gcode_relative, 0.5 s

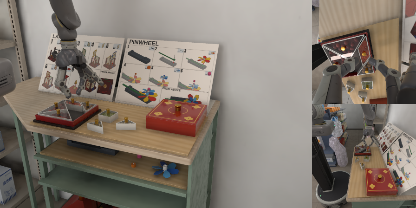R 513 -43 94, -2 1 -100, 91 -41 -2, 26, tips 0 -25 176, 30 123 158, 0 24 178, -30 124 158. Camera -474 -620 480, 90 21 -37, 23 -97 0

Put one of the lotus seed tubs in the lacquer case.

G91 G1 X-37.9 Y-92.5 Z8.9 A-1.0 B-0.5 C-34.5 S25.6
M100 (ring) 0.0 0.6 -1.1
